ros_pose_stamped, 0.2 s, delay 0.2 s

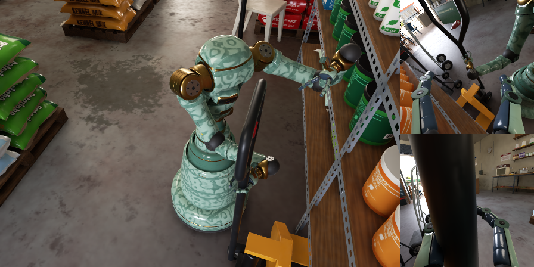R 408 -203 859, 7 -99 12, -100 -8 -3, 14, tips 0 -12 97, 0 12 97. L 353 123 1078, 6 -89 -45, -89 16 -43, 83, tips 0 50 96, 0 -49 97. Camera 760 -557 1645, -57 37 -73, 54 84 0
right_pose: {position: {x: 0.4076, y: -0.2032, z: 0.8594}, orientation: {x: 0.479, y: -0.461, z: 0.556, w: 0.499}}
right_gripper: {position: 0.0135}
right_thumb: {thumb_x: 0.0000, thumb_y: -0.0122, thumb_z: 0.0965}
right_index: {index_x: 0.0000, index_y: 0.0122, index_z: 0.0967}
left_pose: {position: {x: 0.3531, y: 0.1226, z: 1.0782}, orientation: {x: 0.458, y: -0.717, z: 0.460, w: 0.254}}
left_gripper: {position: 0.0832}
left_thumb: {thumb_x: 0.0000, thumb_y: 0.0497, thumb_z: 0.0964}
left_index: {index_x: 0.0000, index_y: -0.0494, index_z: 0.0967}

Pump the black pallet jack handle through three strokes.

right_pose: {position: {x: 0.3868, y: -0.2196, z: 0.8572}, orientation: {x: 0.478, y: -0.473, z: 0.559, w: 0.485}}
right_gripper: {position: 0.0122}
right_thumb: {thumb_x: 0.0000, thumb_y: -0.0108, thumb_z: 0.0965}
right_index: {index_x: 0.0000, index_y: 0.0127, index_z: 0.0965}
left_pose: {position: {x: 0.3524, y: 0.1224, z: 1.0784}, orientation: {x: 0.458, y: -0.718, z: 0.460, w: 0.254}}
